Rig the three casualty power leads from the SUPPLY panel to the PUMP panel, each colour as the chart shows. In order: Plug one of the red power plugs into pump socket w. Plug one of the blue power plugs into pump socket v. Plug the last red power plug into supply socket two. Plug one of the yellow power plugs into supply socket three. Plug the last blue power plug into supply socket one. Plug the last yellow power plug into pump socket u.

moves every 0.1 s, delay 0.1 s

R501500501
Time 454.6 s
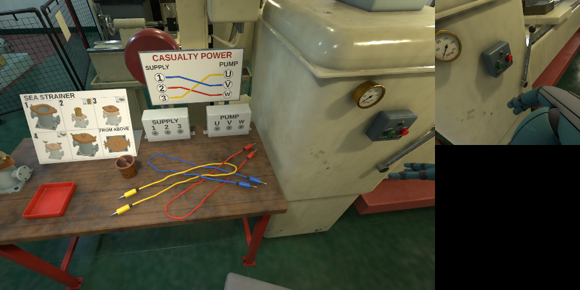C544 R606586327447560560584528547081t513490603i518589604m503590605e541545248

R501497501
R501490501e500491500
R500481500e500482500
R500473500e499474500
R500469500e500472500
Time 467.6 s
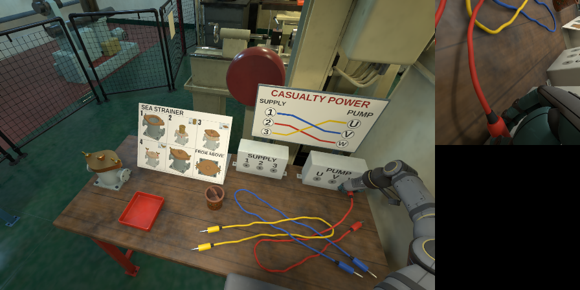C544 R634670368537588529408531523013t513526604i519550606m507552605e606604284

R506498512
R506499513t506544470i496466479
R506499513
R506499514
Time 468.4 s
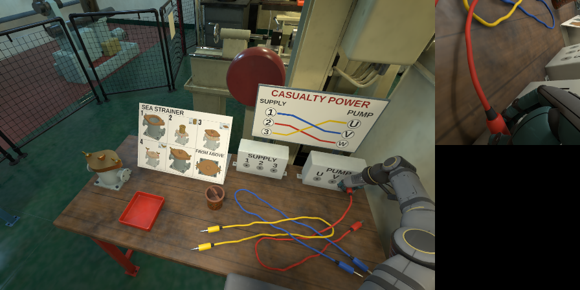C544 R635670372536589529408531522013t516527603i519551606m508553605e603607290

hold
R502499504
R500499500
R499500497
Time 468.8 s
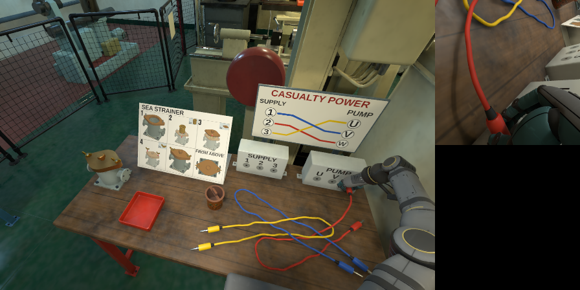C544 R635670372537588529408531523013t516527604i519551606m508553605e604606289

R499500496
hold
hold
R499499498
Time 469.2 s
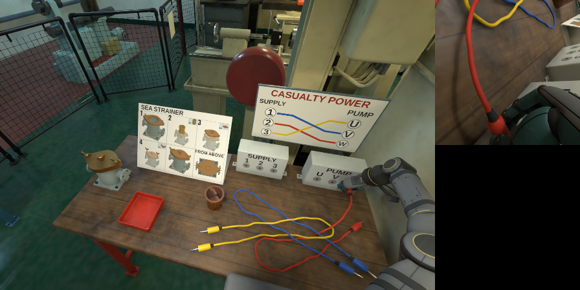C544 R634670370537588530408531523013t514527604i519551606m507553605e605604286

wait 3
R500499499t503525489i498481492m497490496
Rt501500500i500499500m500499500
R500498499t500499500i500501500m501501500
Rt500499500i501502500m502502500
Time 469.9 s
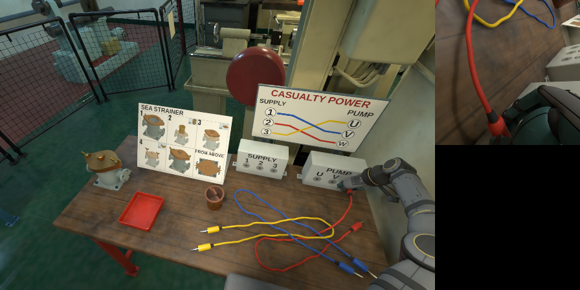C544 R634670370537588530408531523016t514524604i518553607m507554606e605604286

R499497499t500499499i500502499
R498496499t500498499i500502499m500502499
R496491497t500492500i499509499m500508500
R493485494500501501500t499488501i499515499m499513500
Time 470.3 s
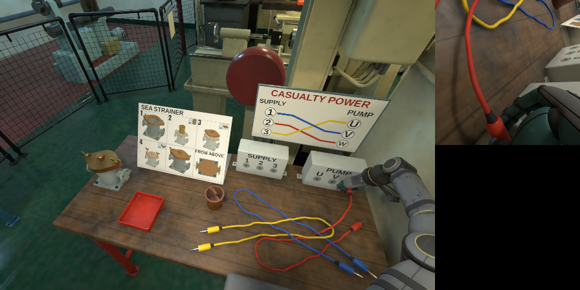C544 R634668370537588529408531523022t514522603i519556606m508557605e605603285

R489477488501505503500t499485501i499518499m498517500e509482476
R486472482501509505500t499487501m498514500
R486474478502514508500i500507500m499507500
R487480476503518510500m497502500
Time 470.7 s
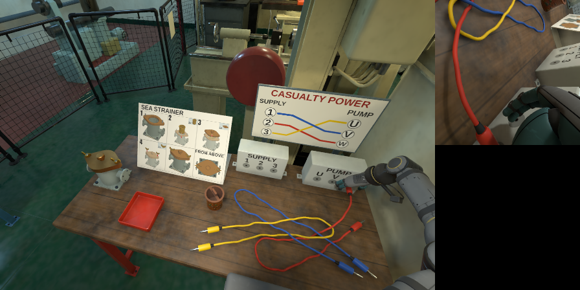C544 R630661365536589528409527532055t513507605i518573605m506574605e608596276

R489488475504521511500
R490492475504522511500
R491495476504522510500
R491497476505522510500
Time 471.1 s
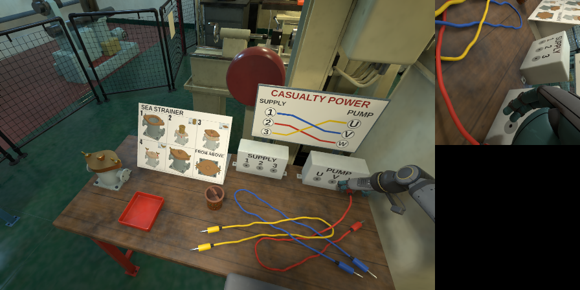C544 R626657357532592523417515554057t513505605i518574605m503574605e610590263

R492499477505523509500
R492500477505523509500
R493500477505523508500
R493500477505523508500
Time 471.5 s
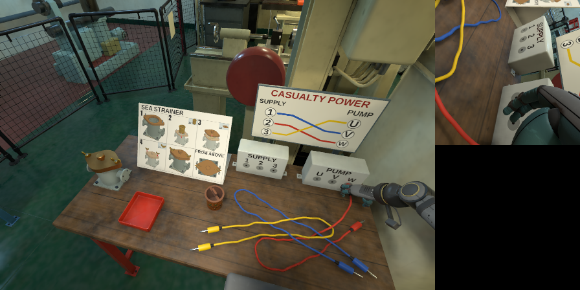C544 R624657350528594521433504574057t513505605i518574605m503574605e608585252

R494500478504523507500
R494501478504523507500
R494502479504524506500
R494502479504524506500
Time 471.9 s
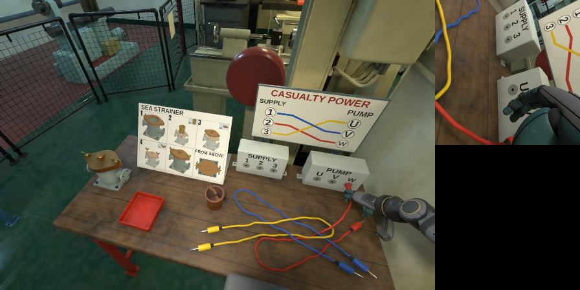C544 R622657342526595519455495589057t513505605i518574605m503574605e604577245

R494502479504524505500
R495502479503524505500
R496502480503524504500
R497502481502524504500
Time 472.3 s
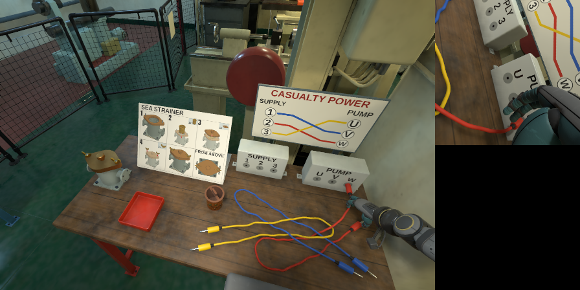C544 R620658335526595515481489598057t513505605i518574605m503574605e597568243

R498502483501524504500
R499502484501525503500
R502503486500525503500
R504503488499525502500
